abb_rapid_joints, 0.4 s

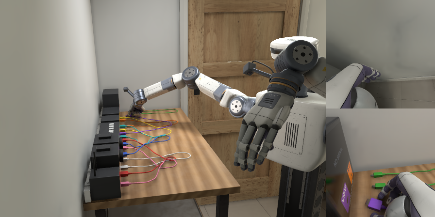R joints 14 108 -55 60 -107 55 -39, 219 -950 16, 29 -49 -82, -86 -52 0, 18, tips 15 23 124, 15 69 125, 7 43 74, -10 40 66, -22 39 60. L joints 112 35 -72 85 77 -98 47, 602 169 277, 0 0 -100, -100 0 0, 96, tips 15 12 123, 21 -106 124, 4 -106 125, -13 -107 122, -28 -104 102. Torso joints 540. Base. Camera 1104 463 551, -61 -74 -29, -77 64 -2
T_ROB_R: MoveAbsJ [13.9,108.3,-55.4,60.5,-107.0,55.0,-39.4], vmax, fine, tool0;
T_ROB_R: g_MoveTo 18.1;
T_ROB_R: Set_thumb [14.9,23.2,124.2];
T_ROB_R: Set_index [15.1,69.3,125.3];
T_ROB_R: Set_middle [6.7,43.4,74.2];
T_ROB_R: Set_ring [-9.7,40.1,65.8];
T_ROB_R: Set_little [-21.7,38.6,59.9];
T_ROB_L: MoveAbsJ [111.5,35.0,-71.7,85.1,76.5,-97.9,47.1], vmax, fine, tool0;
T_ROB_L: g_MoveTo 96.0;
T_ROB_L: Set_thumb [15.1,12.0,123.1];
T_ROB_L: Set_index [21.1,-105.7,124.2];
T_ROB_L: Set_middle [4.0,-106.2,125.3];
T_ROB_L: Set_ring [-12.5,-106.9,121.5];
T_ROB_L: Set_little [-28.1,-104.4,102.2];
Set_torso [539.8];
Set_base [0.0,0.0,0.0];

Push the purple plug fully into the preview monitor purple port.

T_ROB_R: MoveAbsJ [13.7,107.7,-55.4,60.0,-107.4,54.7,-39.0], vmax, fine, tool0;
T_ROB_R: g_MoveTo 9.0;
T_ROB_R: Set_thumb [15.1,28.2,124.2];
T_ROB_R: Set_index [15.2,61.1,125.4];
T_ROB_R: Set_middle [6.7,43.4,74.4];
T_ROB_R: Set_ring [-9.7,40.1,65.7];
T_ROB_R: Set_little [-21.5,38.6,59.9];
T_ROB_L: MoveAbsJ [111.5,34.9,-71.7,85.0,76.5,-97.9,47.2], vmax, fine, tool0;
